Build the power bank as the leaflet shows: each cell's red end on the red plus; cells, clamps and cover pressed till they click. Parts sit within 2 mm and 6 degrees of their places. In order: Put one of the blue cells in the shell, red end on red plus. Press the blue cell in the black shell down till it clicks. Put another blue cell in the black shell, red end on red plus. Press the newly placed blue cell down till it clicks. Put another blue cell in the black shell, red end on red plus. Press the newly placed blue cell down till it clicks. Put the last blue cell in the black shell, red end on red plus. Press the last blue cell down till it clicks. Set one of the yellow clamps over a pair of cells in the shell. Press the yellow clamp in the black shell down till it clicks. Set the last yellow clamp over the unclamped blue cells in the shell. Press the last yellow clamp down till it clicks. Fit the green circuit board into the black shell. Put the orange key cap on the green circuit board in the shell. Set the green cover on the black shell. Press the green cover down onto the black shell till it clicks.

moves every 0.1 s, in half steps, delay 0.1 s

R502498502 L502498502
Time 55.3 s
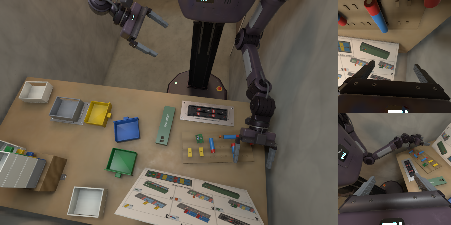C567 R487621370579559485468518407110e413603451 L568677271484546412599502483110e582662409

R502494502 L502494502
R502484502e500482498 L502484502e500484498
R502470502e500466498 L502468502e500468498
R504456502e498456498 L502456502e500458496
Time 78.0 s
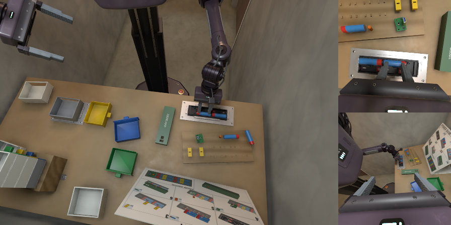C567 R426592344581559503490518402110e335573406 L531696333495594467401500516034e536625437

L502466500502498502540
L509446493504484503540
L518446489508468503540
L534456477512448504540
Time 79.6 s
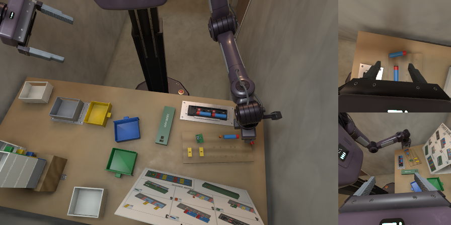C567 R426592344581559503490519402110e335574406 L574684304532595506508503400078e546628391

L524536491493472491500
L510524500497488495500
hold
hold
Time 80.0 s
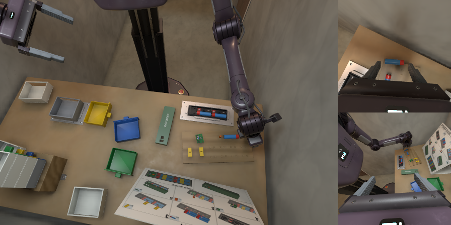C567 R426592344581559503490518402110e335574406 L577689302536593508521500402078e547626387

L500500502500500500500
hold
hold
L504516503
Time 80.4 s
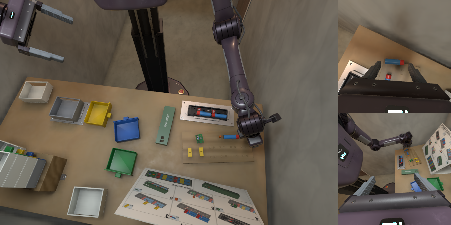C567 R426592344581559503490519402110e335574406 L577690302536593508522500402078e547626387

L506532503500502500500
L506534503
L506524503498500500482
L504514503
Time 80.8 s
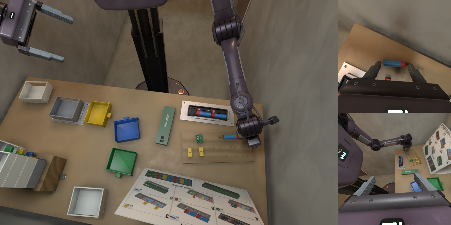C567 R426592344581559503490519402110e335574406 L578696302536593508521500402078e547626386

L500504502500500500500
hold
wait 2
L502496502500500500495
L502484502
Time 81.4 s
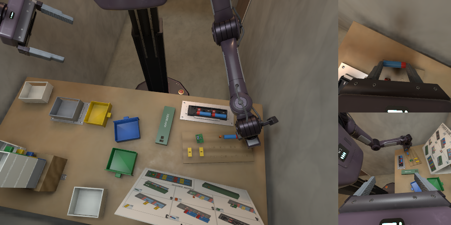C567 R426592344581559503490519402110e335574406 L578697302536593508521500402064e547626386

L499470504500502500500
L495454509501512504500
L490444515503524507500
L480454527506544511500
